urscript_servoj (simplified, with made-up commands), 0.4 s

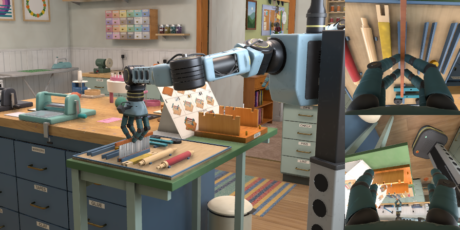R joints -59 135 43 73 -32 77 -9, 521 -260 189, -14 46 -88, -95 -30 0, 112, tips 19 -66 131, 19 66 131, -19 66 131, -19 -66 131. L joints 116 106 -121 103 -99 84 29, 340 542 78, 3 1 -100, 87 49 3, 0, tips 19 8 130, 19 -8 131, -19 -9 130, -19 8 130. Torso joints 734. Base. Camera -1029 1111 435, 87 -46 -18, -47 -89 0
right: servoj([-1.0333, 2.3532, 0.7465, 1.2820, -0.5651, 1.3511, -0.1623])
right: rq_move(0)
right: set_thumb([0.019, -0.066, 0.131])
right: set_index([0.019, 0.066, 0.131])
right: set_middle([-0.019, 0.066, 0.131])
right: set_ring([-0.019, -0.066, 0.131])
left: servoj([2.0271, 1.8507, -2.1193, 1.7982, -1.7273, 1.4646, 0.5002])
left: rq_move(254)
left: set_thumb([0.019, 0.008, 0.130])
left: set_index([0.019, -0.008, 0.131])
left: set_middle([-0.019, -0.009, 0.130])
left: set_ring([-0.019, 0.008, 0.130])
set_torso([0.734])
set_base([0.000, 0.000, 0.0000])

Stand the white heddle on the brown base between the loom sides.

right: servoj([-1.0366, 2.3539, 0.7466, 1.2795, -0.5643, 1.3505, -0.1644])
left: servoj([2.0950, 1.7825, -2.1016, 1.9158, -1.6943, 1.5628, 0.6741])
left: rq_move(255)
left: set_thumb([0.019, -0.026, 0.103])
left: set_index([0.019, 0.038, 0.080])
left: set_middle([-0.019, 0.037, 0.082])
left: set_ring([-0.019, -0.037, 0.082])
set_torso([0.735])
set_base([0.000, 0.000, 0.0001])
